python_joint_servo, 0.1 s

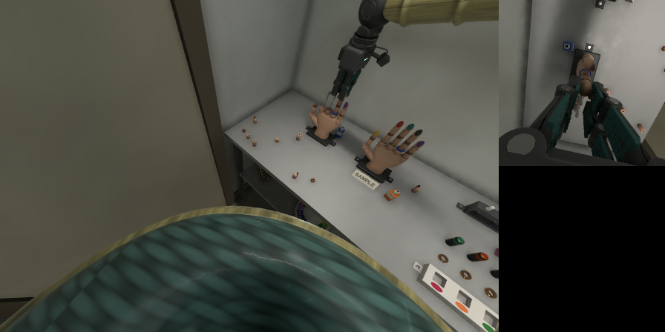R joints 125 23 56 93 -59 -72 -7, 776 -32 988, 3 -1 -100, -90 44 -3, 16. Torso joints 530. Camera 115 29 1367, 51 23 -83, 41 -91 0
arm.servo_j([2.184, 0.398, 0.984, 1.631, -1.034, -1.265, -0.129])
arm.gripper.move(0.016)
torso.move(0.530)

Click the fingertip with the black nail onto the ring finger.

arm.servo_j([2.178, 0.397, 0.978, 1.633, -1.038, -1.255, -0.128])
arm.gripper.move(0.000)
